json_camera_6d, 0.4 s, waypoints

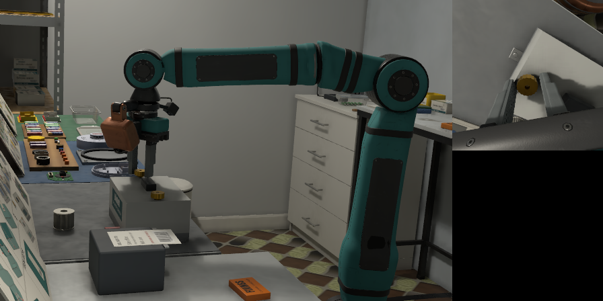R -188 43 1522, -6 98 20, 87 15 -48, 33. Base. Camera 465, 6 -98 -20
{"arm": {"position": [-0.188, 0.043, 1.522], "rotation": [0.495, -0.145, 0.857, 0.867, 0.151, -0.475], "gripper": 0.033}, "base": [0.000, 0.000, 0.000]}

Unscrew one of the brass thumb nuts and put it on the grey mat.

{"arm": {"position": [-0.188, 0.044, 1.522], "rotation": [0.996, 0.043, 0.078, 0.068, 0.202, -0.977], "gripper": 0.033}, "base": [0.000, 0.000, 0.000]}
